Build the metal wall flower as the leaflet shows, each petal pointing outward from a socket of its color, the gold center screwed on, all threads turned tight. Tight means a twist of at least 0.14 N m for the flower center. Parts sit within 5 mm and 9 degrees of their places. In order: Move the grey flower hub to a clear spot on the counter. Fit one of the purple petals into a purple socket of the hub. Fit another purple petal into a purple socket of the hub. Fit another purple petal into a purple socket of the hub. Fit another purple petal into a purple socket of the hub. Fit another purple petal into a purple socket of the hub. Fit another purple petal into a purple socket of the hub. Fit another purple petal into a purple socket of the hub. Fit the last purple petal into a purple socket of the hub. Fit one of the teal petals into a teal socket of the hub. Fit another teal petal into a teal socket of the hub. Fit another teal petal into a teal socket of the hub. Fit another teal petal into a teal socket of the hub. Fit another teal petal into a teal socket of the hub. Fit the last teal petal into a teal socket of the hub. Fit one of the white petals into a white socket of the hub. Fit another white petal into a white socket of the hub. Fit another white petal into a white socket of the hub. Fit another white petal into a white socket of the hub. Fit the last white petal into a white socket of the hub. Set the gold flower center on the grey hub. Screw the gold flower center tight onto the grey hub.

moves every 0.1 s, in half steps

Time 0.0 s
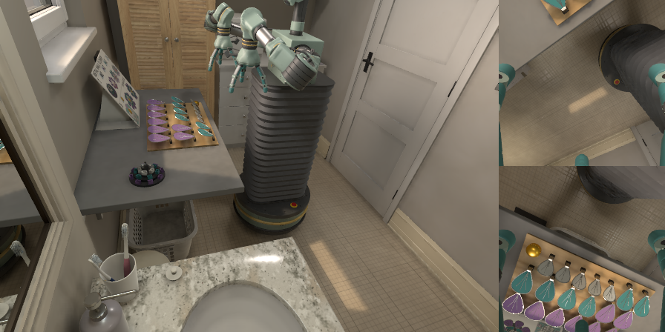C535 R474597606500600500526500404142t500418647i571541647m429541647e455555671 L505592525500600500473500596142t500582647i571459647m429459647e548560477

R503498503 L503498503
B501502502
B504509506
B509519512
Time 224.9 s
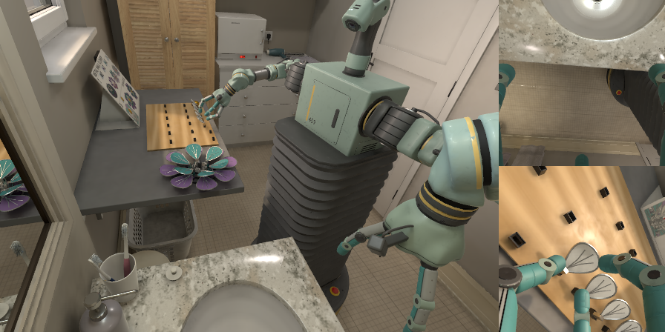C535 R459641554433571478439465572040t500472647i525514647m476514647e562589594 L568592312500600500420500560142t500582647i571459647m429459647e631562322

hold
R492506497500498500500
R481516493503498500500
R475522493
R476520494
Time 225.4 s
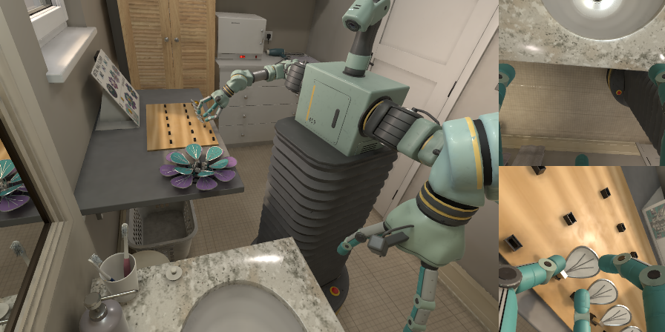C535 R457643553434572478439465571040t500472647i525514647m476514647e559589594 L568592312500600500420500560142t500582647i571459647m429459647e631562322

R483516496500500500500
R489510496
hold
hold
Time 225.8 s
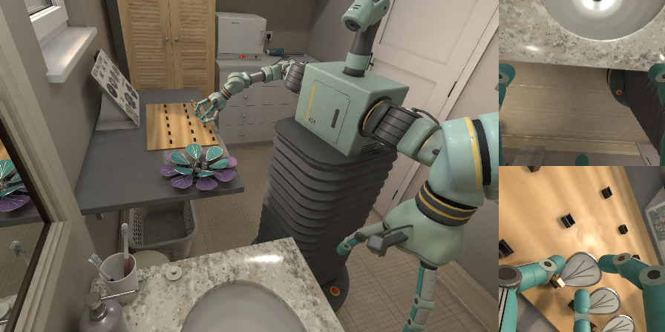C535 R454645552434572478439465571040t500472647i525514647m476514647e556590594 L568592312500600500420500560142t500582647i571459647m429459647e631562322

R500500500
Rt500505500i496498500m503498500
Ri495497500m504498500
Rt500505500m504498500
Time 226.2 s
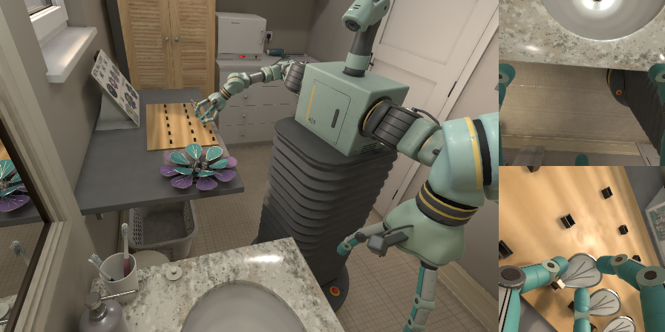C535 R454645552434572478439465571035t500475647i522513647m478513647e556590594 L568592312500600500420500560142t500582647i571459647m429459647e631562322

Rt500501500m501500500
Rt500505498i494496497m506496497
Rt500506497i493496496m507495496
Rt500507498i493496497m508495497
Rt500505499i493497498
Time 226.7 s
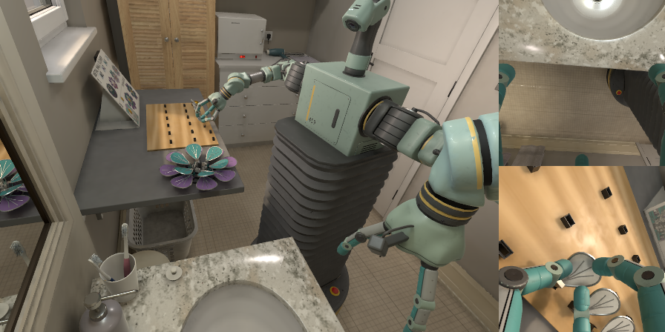C535 R454645552434572478439465571027t500480645i519510645m480511645e556590594 L568592312500600500420500560142t500582647i571459647m429459647e631562322

Rt500504499m507496498
Rt500505498i491496496m509495497
Ri490495496m510495496
Rt500506497i489494495m511494495
Rt500507496i488494494m512493494
R501500502t500508497i487493494m513493494
R504498502497500505500t500509496i486493493m514492493
R505496503495500512500t500510496i485492493m515492493e529526494
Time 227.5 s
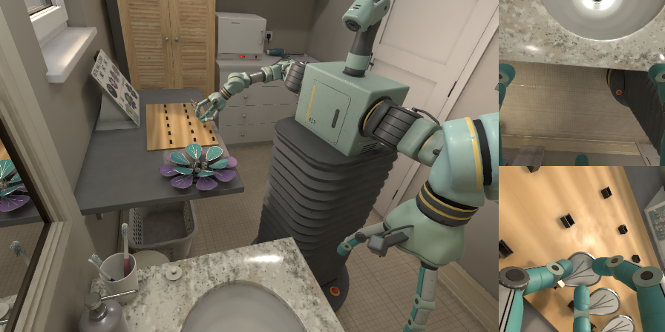C535 R454645552433571478439464571026t500481645i519510646m481511646e556590594 L568592312500600500420500560142t500582647i571459647m429459647e631562322

R505492503495500512500
R504486502
R503476500
R503466500
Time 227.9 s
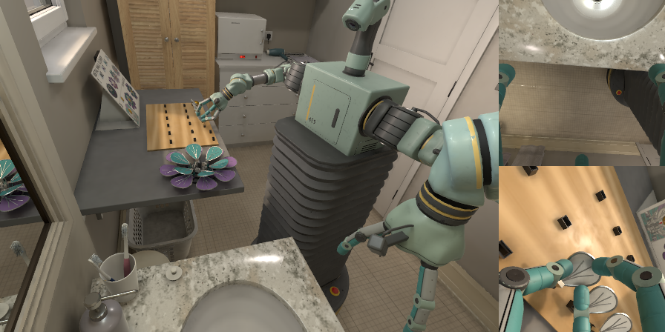C535 R455644552430567477441463572026t500481646i519510646m481511646e560593593 L568592313500600500420500560142t500582647i571459647m429459647e631562322

R501452502
R502436499
R500414494499502498500e495466507
R498400483499508493500e478460508
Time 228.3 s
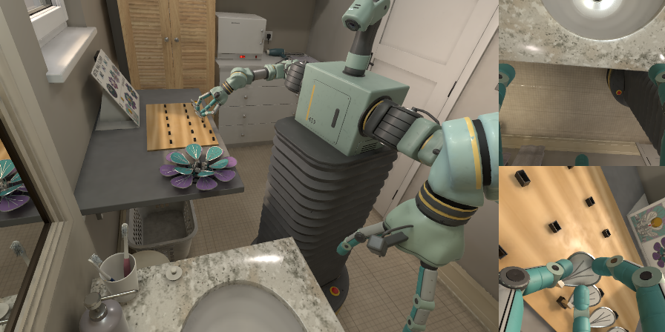C535 R455635552430567477441463572026t500481646i519510646m481511646e560588594 L568592312500600500420500560142t500582647i571459647m429459647e631562322

R485404452503518479500e415450505
R470422420505530464500
R455448399507538449500
R446470391509542440500
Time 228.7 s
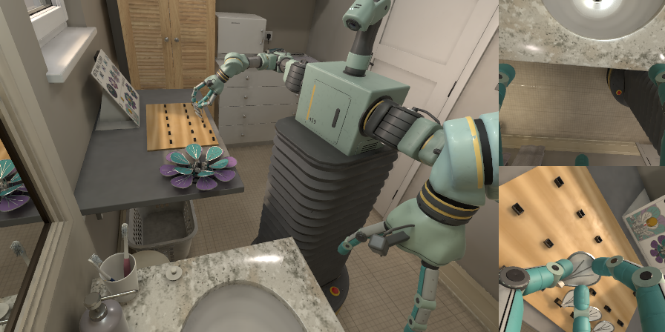C535 R451622543439578486445471578026t500481646i519510646m481511646e542580594 L568592313500600500420500560142t500582647i571459647m429459647e631562322

R444486392508544435500
R443492391506544431500
R444494387502544432500
R445494378498548433500
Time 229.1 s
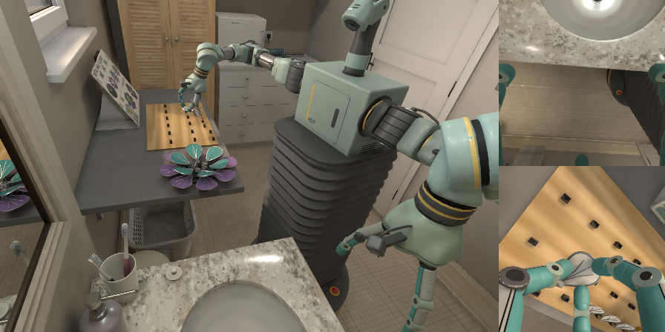C535 R442622527468595500457486589026t500480646i518510646m481511646e506572581 L568592312500600500420500560142t500582647i571459647m429459647e631562322

R451494360493556440500
R460494344492566454500e356478342
R485496341500572484500
R512496352512572514500
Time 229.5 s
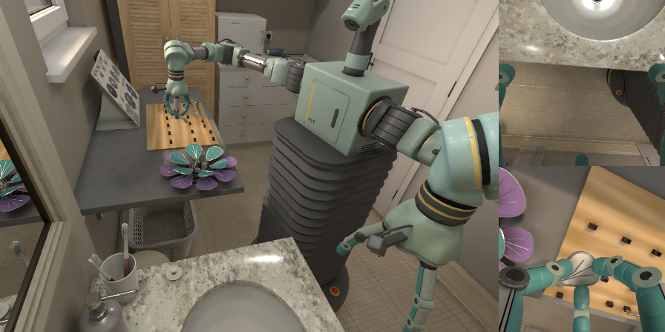C535 R436622505496600502486498599026t500480646i519510646m481511646e482569558 L568592312500600500420500560142t500582647i571459647m429459647e632562322

R540496378527566537500
R557498401535556549500
R564498418543548553500e445456373
R568500428547542552500e449434349
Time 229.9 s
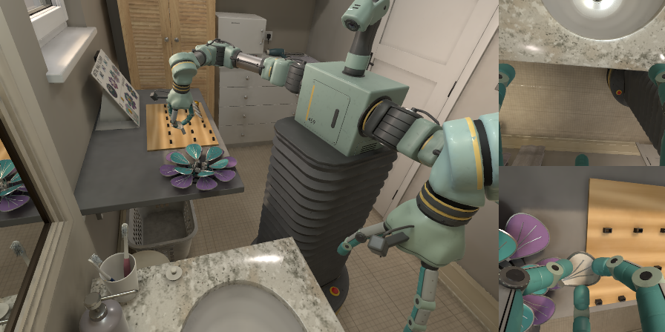C535 R442622487479595522520482596026t500480646i519510646m481511646e473566542 L568592312500600500420500560142t500582647i571459647m429459647e632562322

R570500434550542549500e456414318
R574500436551542546500e470414294
R582502429547542542500e487428274
R585506424541540536500e505448271
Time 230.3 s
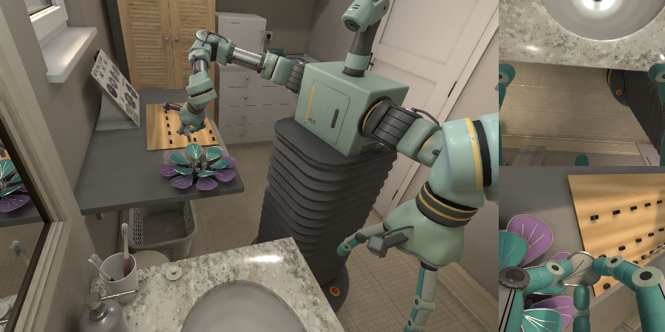C535 R453622477466578552546466582026t500480646i519510646m481511646e467553513 L568592312500600500420500560142t500582647i571459647m429459647e632562322

R575524427529530525500e514478303
R554544440517520517500e515512349
R531558463
R514560483
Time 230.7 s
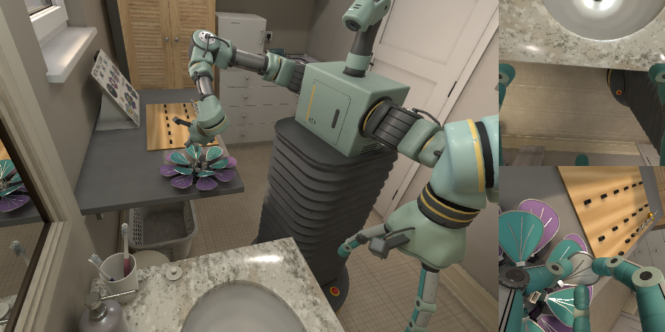C535 R462627467465566567561462569026t500480646i519510646m481511646e468552487 L568592312500600500420500560142t500582647i571459647m429459647e632562322

R506542495
R503524500
R503508500499500498500
hold
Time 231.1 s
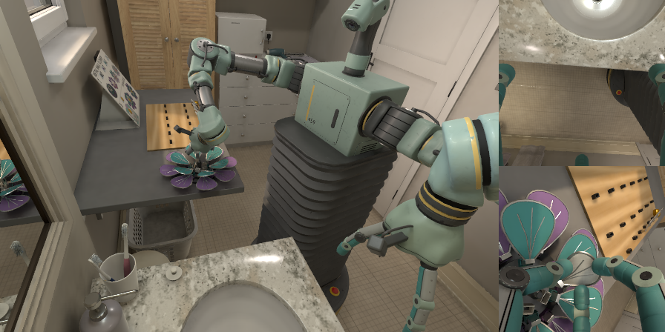C535 R463633466466566567562462569026t500480646i519510646m481511646e468556484 L568592312500600500420500560142t500582647i571459647m429459647e632562322

hold
hold
hold
hold
R500498506
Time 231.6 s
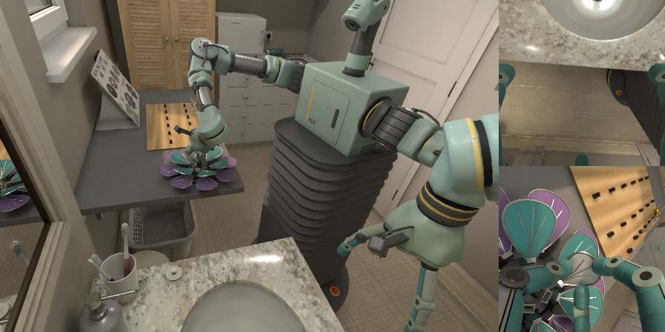C535 R463633466466566567561462569026t500480646i519510646m481511646e468556484 L568592312500600500420500560142t500582647i571459647m429459647e632562322

hold
hold
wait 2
R501506504
R502514506500502500500
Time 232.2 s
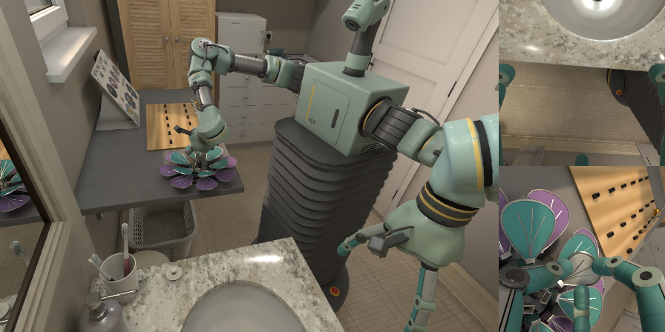C535 R463633466466566567561462569026t500480646i519510646m481511646e468556485 L568592312500600500420500560142t500582647i571459647m429459647e632562322

R502520506
R501520504
R500518503
R500514503
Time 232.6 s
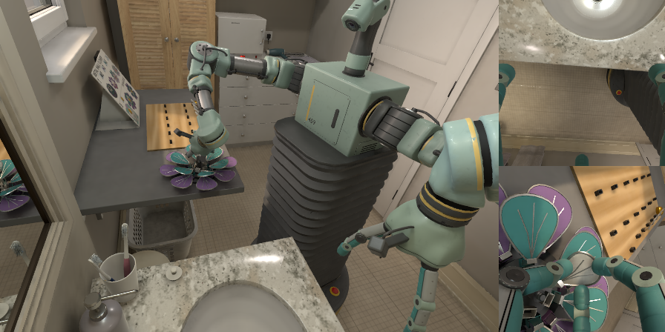C535 R463636467467566567562461568026t500480646i519510646m481511646e467559484 L568592312500600500420500560142t500582647i571459647m429459647e632562322

R500512503
R501510502
hold
hold
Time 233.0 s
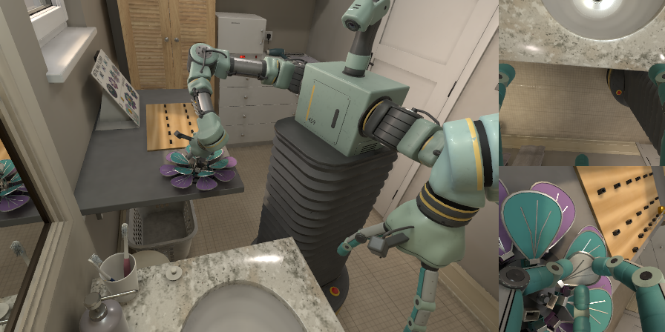C535 R463638466467566567562462568026t500480646i519510646m481511646e467560484 L568592312500600500420500560142t500582647i571459647m429459647e632562322

R501500504
hold
hold
R501504504
R501508502
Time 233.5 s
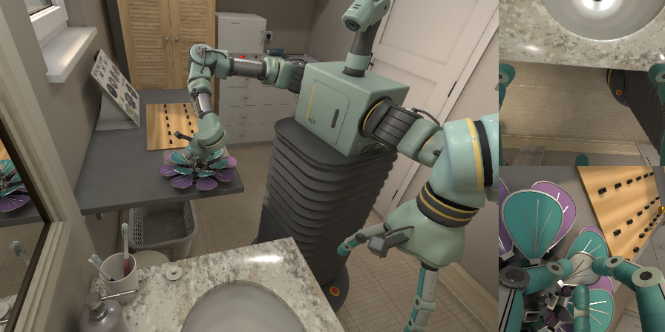C535 R463639467466566567562462569026t500480646i518510646m481511646e467561484 L568592312500600500420500560142t500582647i571459647m429459647e632562322

R501510502
R501510502i485492492
Rt500507497i489494495m511494495
Rt500500499i497499498m504499498
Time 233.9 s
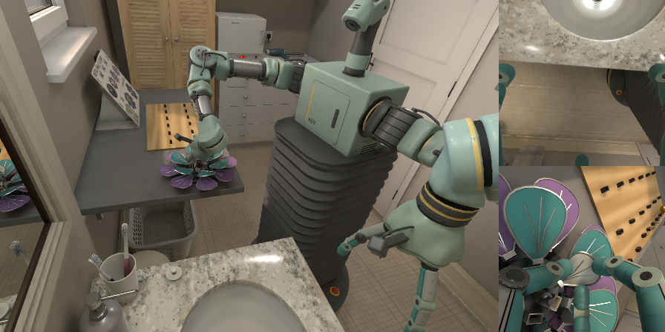C535 R463640466467566567562462568026t500480646i518510646m481511646e467562483 L568592312500600500420500560142t500582647i571459647m429459647e632562322

Rt500495501i503502500m498502500
Rt500494501i503503500m497502501
Ri504503501
R501496502i502501501
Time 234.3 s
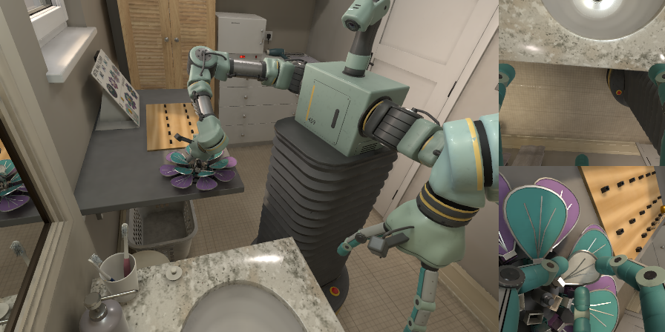C535 R463640466467566567562462568034t500475646i522513647m478512647e467562483 L568592312500600500420500560142t500582647i571459647m429459647e632562322

R506486492
R513470484
R514446488
R511430506497498500500t500501500
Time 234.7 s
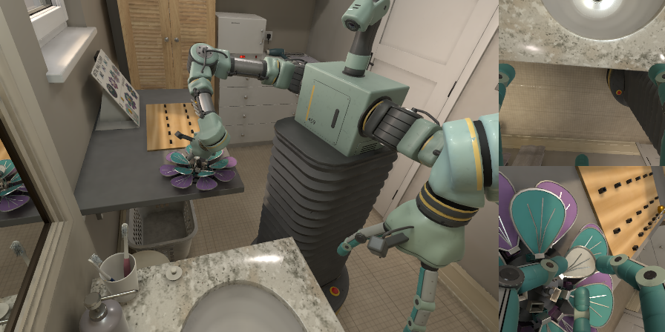C535 R464636464466566567562462569035t500474647i522512647m478513647e468560482 L568592312500600500420500560142t500582647i571459647m429459647e632562322

R498430549493490495500
R483442591487478488500t500497500i503502500m497502500
R468462622476464476500e493462699
R460478635466452466500
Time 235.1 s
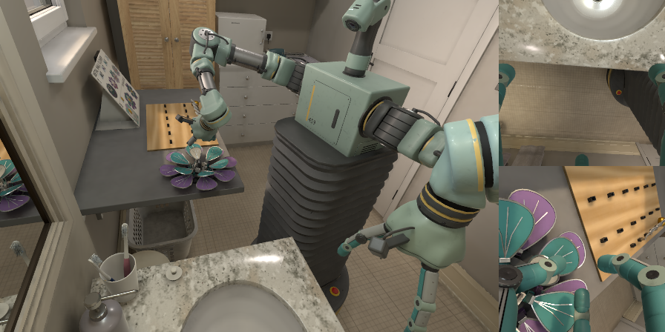C535 R461627477464574557550463578040t500472647i524514647m476514647e467550498 L568592312500600500420500560142t500582647i571459647m429459647e632562322

R460488640459444459500
R461492642455438457500
R466494651459434459500
R471496660466428463500
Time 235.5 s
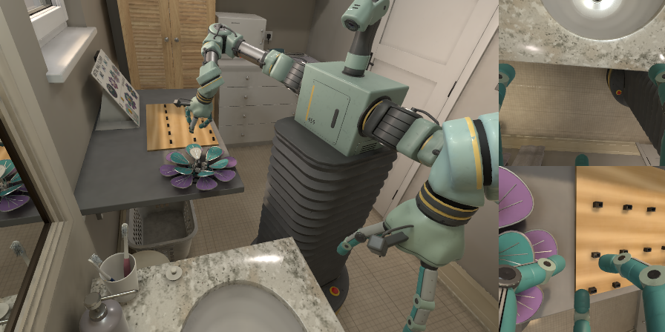C535 R455627498469591527514476596041t500472647i525514647m475514647e476552544 L568592312500600500420500560142t500582647i571459647m429459647e632562322

R481498670479424479500
R493500675488420495500
R509504675496422517500e709660674
R520506673500424534500e737650639
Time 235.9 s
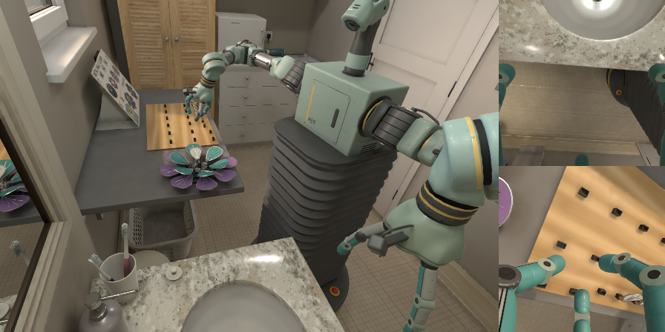C535 R454627523465594505473485595042t500472647i525514647m475514647e503571579 L568592313500600500420500560142t500582647i571459647m429459647e631562322

R528504676503428550500e770616610
R532500684503432558500e795600578
R530506678502438557500e774584538
R525520666498446549500e722578503
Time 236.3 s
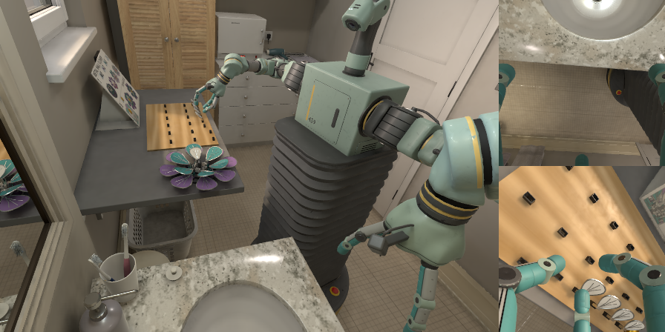C535 R457628549442580488446473580042t500472647i525514647m475515647e545589594 L568592313500600500420500560142t500582647i571459647m429459647e631562322

R511540641499460538500e653566487
R499556612500474524500e585548485
R483562573e531534489
R477558541501494507500e496524493
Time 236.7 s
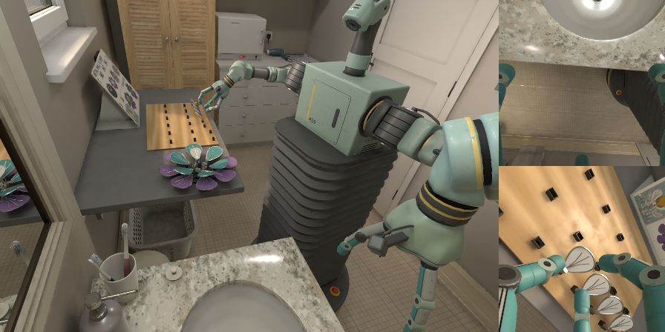C535 R456636566434572478439466571042t500472647i525514647m475515647e564598592 L568592312500600500420500560142t500582647i571459647m429459647e631562322

R480540517e488518495
Re489512496
hold
hold
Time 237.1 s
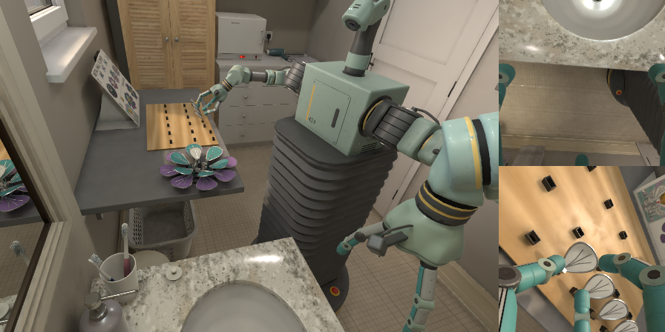C535 R454640567434571478439465571042t500472647i525514647m475515647e563600591 L568592313500600500420500560142t500582647i571459647m429459647e631562322

hold
R501498502
R500500500
R492508497
R483518493500502500500
R478522490
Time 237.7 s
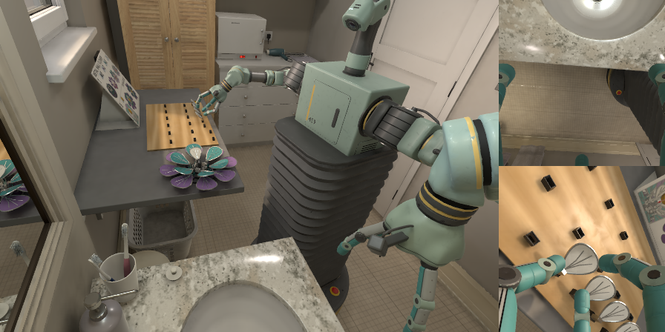C535 R453642567433571478439465571042t500472647i525514647m475515647e562601591 L568592312500600500420500560142t500582647i571459647m429459647e631562322

R479522491
R483518493
R489512496
R493506498
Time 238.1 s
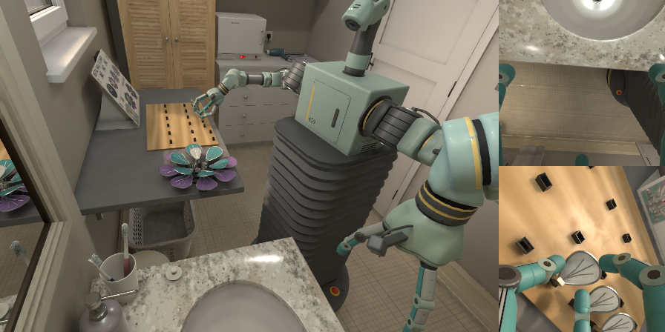C535 R450645566433571479440465572042t500472647i525514647m475515647e558602591 L568592312500600500420500560142t500582647i571459647m429459647e631562322

hold
R500500500
Rt500503500i496498500m503498500
Rt500505500i495497500m505497500
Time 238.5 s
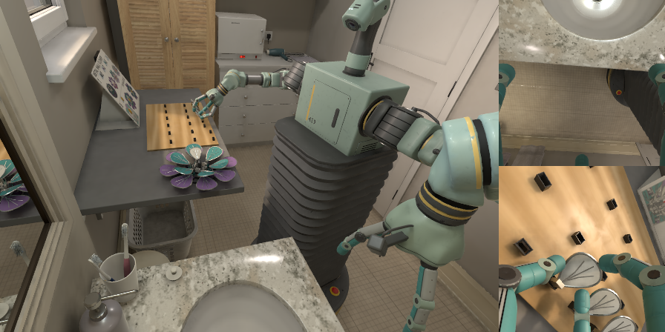C535 R450646565433572479439465572040t500472647i525514647m476514647e558602591 L568592312500600500420500560142t500582647i571459647m429459647e631562322

Rt500505500i495497500
Rt500500499i499499500m502499500
Rt500505498i493496497m506496497
Rt500506498i491495496m508495496
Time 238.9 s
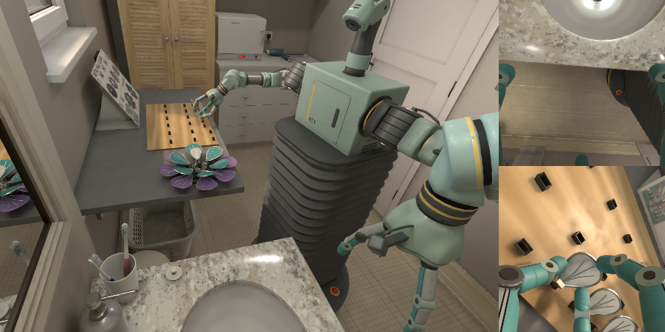C535 R450646565433571479440465572035t500475646i522513647m479513647e558602591 L568592312500600500420500560142t500582647i571459647m429459647e631562322

hold
Rt500504499m506497498
Rt500503499i493496497m506497498
Rt500504499i492496497m507496497
Rt500504498i491495496m508495496
Rt500505498i489494495m510495496
Rt500506497m511494495
Rt500507497i487493494m512493495
R504498502498500504500t500508497m513493494
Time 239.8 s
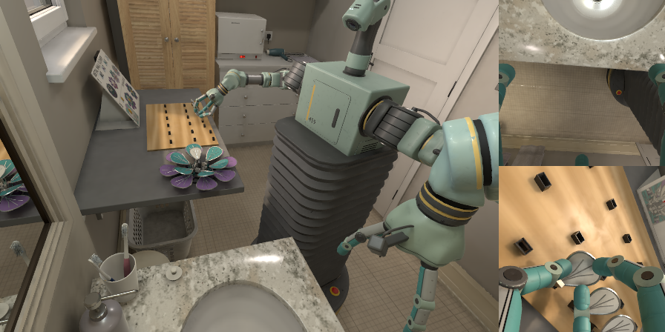C535 R450645565433571479440465572026t500480645i519510646m482510645e558602591 L568592312500600500420500560142t500582647i571459647m429459647e631562322

R507496502496500511500t500509496i485492492m514492493
R507492502495500512500e523526490
R504486502e516516494
R503476500e506504498
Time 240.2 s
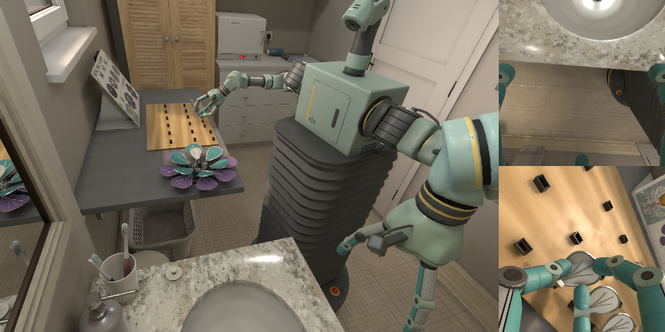C535 R450645566430568478441463572026t500479645i519510646m482510646e561605590 L568592313500600500420500560142t500582647i571459647m429459647e631562322

R503468500e500492503
R503454500e497482505
R502438499e495474510
R500414494499504496500e486460515
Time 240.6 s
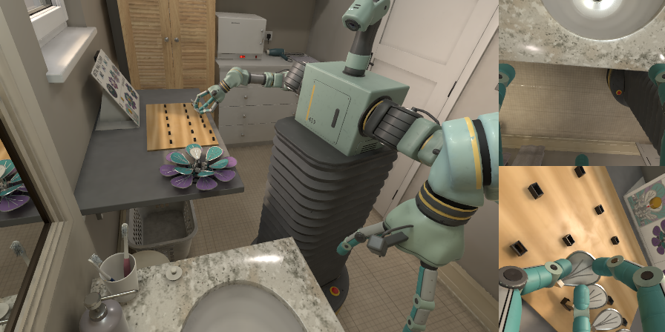C535 R450639566429567477442463572026t500479645i519510646m482510646e561602591 L568592312500600500420500560142t500582647i571459647m429459647e631562322

R500398484495508491500e472448516
R490402448488524476500e431436518
R478420410482544460500e383422514
R461448378478560450500e327416499
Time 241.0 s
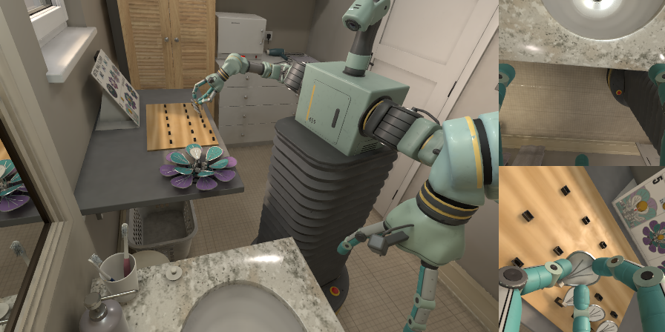C535 R449625560434573480446473579026t500479645i519510646m481510646e553594593 L568592313500600500420500560142t500582647i571459647m429459647e631562322

R449470367479572445500e293408478
R442486362481580445500e279408453
R440492364484584448500
R442492362489588451500
